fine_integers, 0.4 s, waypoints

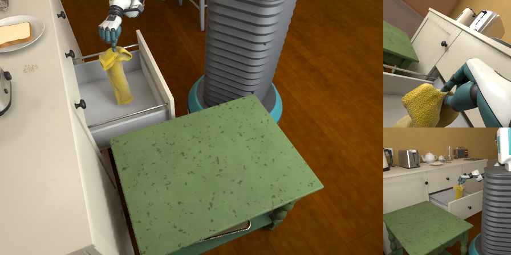R 411 -442 664, 52 19 -83, 79 26 55, 0, tips 5 36 124, 18 48 124, 6 45 63, -10 43 56, -22 42 51. Camera 1096 311 1383, -53 -29 -80, -48 88 0
41109,-44203,66425,15901,22214,6854,0,536,3638,12382,1753,4755,12445,629,4497,6290,-969,4289,5572,-2202,4173,5082

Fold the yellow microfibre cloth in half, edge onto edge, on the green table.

39174,-44790,67836,15148,21952,7134,0,1557,4921,12049,1969,3543,11912,629,4447,6327,-980,4246,5586,-2136,4080,5150
